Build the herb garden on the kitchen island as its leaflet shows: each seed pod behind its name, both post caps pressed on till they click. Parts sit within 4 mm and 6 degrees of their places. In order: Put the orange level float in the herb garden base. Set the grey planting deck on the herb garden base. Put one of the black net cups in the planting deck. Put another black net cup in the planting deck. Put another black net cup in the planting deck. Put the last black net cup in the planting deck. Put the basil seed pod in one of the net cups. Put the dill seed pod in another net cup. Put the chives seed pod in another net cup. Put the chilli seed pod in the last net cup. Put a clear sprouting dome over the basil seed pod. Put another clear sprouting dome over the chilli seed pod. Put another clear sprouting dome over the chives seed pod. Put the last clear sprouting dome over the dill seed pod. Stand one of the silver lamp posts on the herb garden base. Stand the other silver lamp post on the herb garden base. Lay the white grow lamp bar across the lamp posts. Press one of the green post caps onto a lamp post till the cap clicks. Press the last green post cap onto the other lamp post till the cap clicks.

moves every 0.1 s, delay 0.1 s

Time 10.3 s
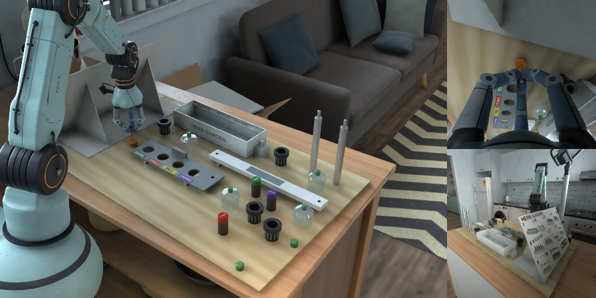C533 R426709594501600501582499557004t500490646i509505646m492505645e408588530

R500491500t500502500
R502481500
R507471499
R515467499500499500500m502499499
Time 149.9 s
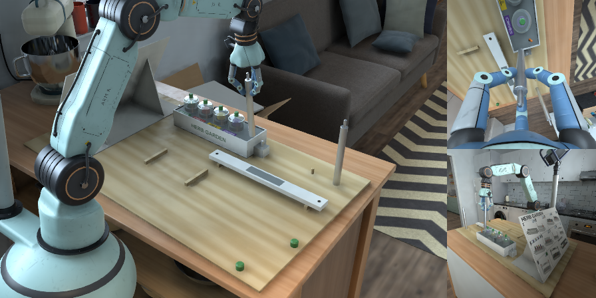C533 R513668581508600505599492509014t500483646i512508646m489507645e446590517

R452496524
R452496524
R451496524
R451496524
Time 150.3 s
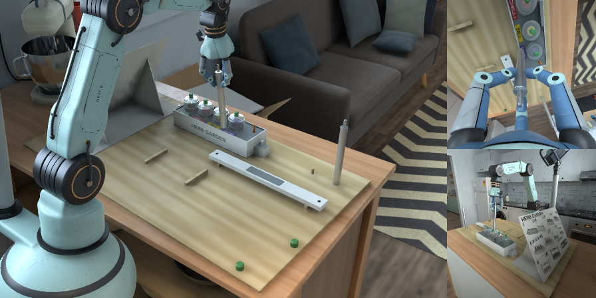C533 R491666592507600505599493509014t500483646i512508646m489507645e438587517

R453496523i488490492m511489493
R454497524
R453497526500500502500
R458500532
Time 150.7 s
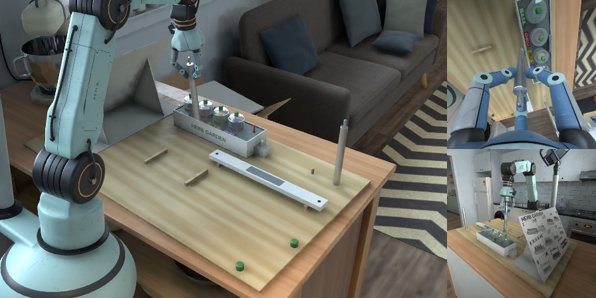C533 R471665602507600505599493509014t500483646i512507646m488507646e432587520

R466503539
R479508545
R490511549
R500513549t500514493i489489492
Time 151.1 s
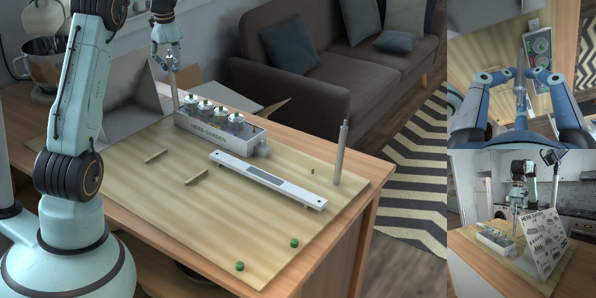C533 R458667622506600504599494509014t500482646i512507645m488507646e432596535

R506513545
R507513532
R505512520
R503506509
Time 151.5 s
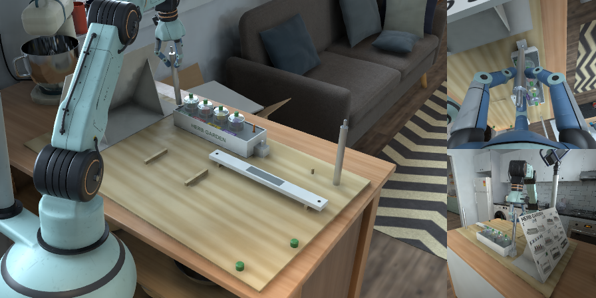C533 R459673636505600504599494509014t500482646i512507645m488507646e434609550

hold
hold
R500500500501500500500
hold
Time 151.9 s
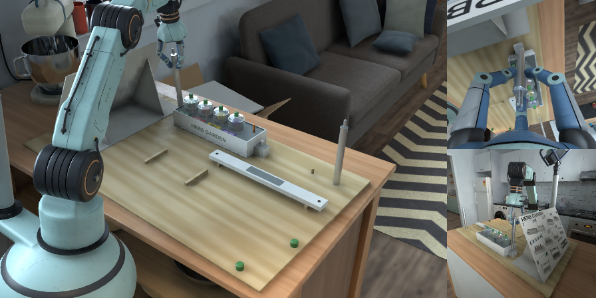C533 R460674638505600505599494509014t500482646i512507645m488507646e434610550

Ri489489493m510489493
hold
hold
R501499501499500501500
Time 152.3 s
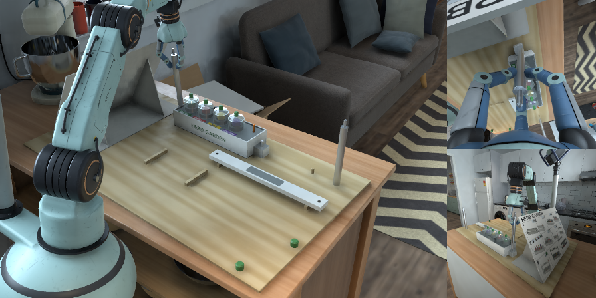C533 R460674638505600506599494509014t500482646i512507646m488506646e434610550

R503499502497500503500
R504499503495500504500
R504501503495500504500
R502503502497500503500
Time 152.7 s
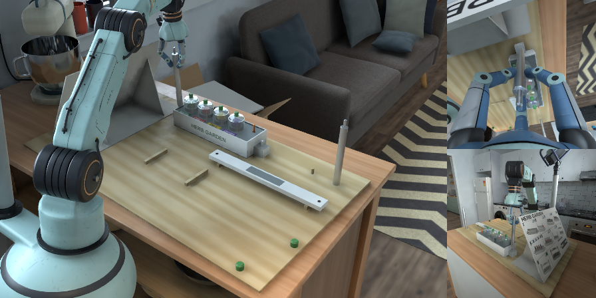C533 R461673638501600501600499509014t500482646i512507646m488506646e437617555

R501504501
R500504500
R500505500i490489493m509489493
R500505500
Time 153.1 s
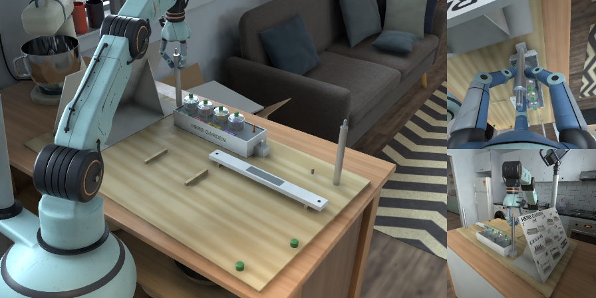C533 R461675639499600499600501509014t500482646i512507646m488506646e437619556

R500505500
R500505500
R500505500
R500505499
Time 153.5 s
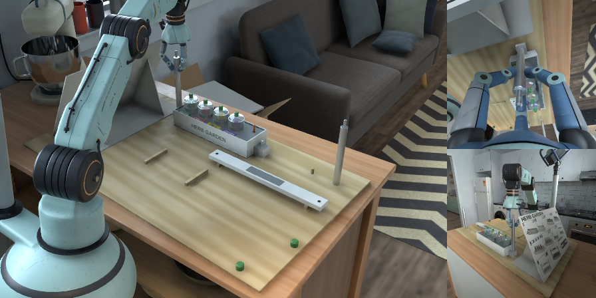C533 R461677639499600499600501509015t500482646i512507646m488506646e437619556

R500505500
R500503500
hold
hold
